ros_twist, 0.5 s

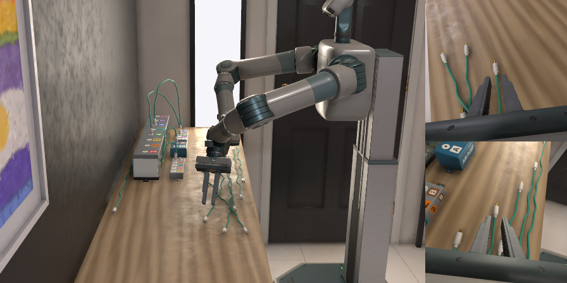R 533 -161 58, 12 -62 -77, -98 -18 0, 22. L 586 347 56, 13 61 -78, 98 -20 0, 22. Base. Camera 590 2146 827, -1 -96 -29, -100 1 1

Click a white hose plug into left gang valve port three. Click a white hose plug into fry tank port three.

right_twist: {linear: {x: -0.001, y: -0.004, z: 0.000}, angular: {x: 0.00, y: 0.00, z: 0.00}}
right_gripper: {position: 0.022}
left_twist: {linear: {x: -0.001, y: -0.004, z: 0.003}, angular: {x: 0.00, y: 0.00, z: 0.00}}
left_gripper: {position: 0.022}
cmd_vel: {linear: {x: 0.002, y: 0.016}, angular: {z: 0.000}}
